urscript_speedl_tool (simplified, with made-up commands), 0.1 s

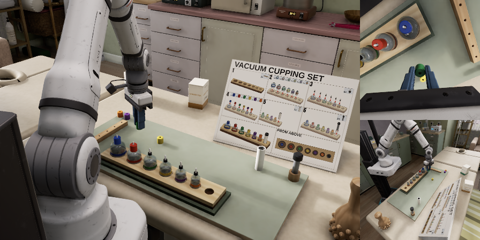R -131 577 1020, 0 100 1, -53 -1 85, 22. Base. Camera 698, 0 48 88, 100 -1 0

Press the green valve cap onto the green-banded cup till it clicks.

speedl(in_tool([0.079, -0.218, -0.059, -0.03, 0.00, -0.72]), a=5)
rq_move(255)
set_base([0.000, 0.000, 0.00])
